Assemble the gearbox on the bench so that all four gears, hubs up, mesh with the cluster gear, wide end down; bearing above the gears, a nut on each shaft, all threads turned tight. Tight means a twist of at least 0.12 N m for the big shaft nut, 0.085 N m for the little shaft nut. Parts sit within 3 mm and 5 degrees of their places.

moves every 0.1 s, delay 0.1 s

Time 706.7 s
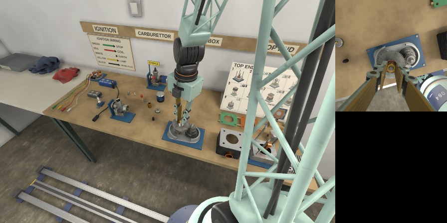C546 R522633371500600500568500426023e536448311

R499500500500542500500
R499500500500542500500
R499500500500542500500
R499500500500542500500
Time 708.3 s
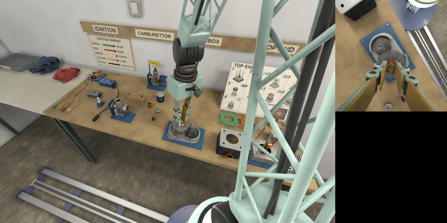C546 R521634371500600500415500447024e536448311

hold
hold
hold
hold
R500494500500497500500
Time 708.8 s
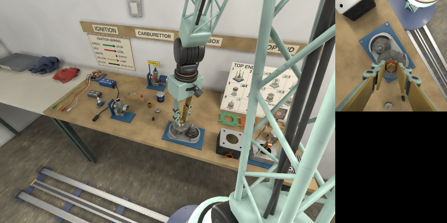C546 R521634371500600500415500448034e537448311

R500487501500492500495
R502481506500487500500
R504481512499483499500
R506486520499481499500
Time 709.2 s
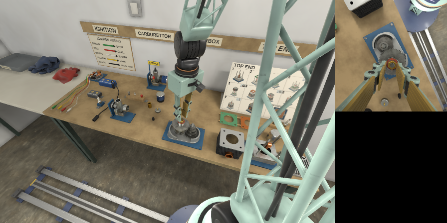C546 R522628372500600500423500437029e538446307

R508492526500481500500
R510499531500482500500
R511502533500481500500
R511505535501481500500
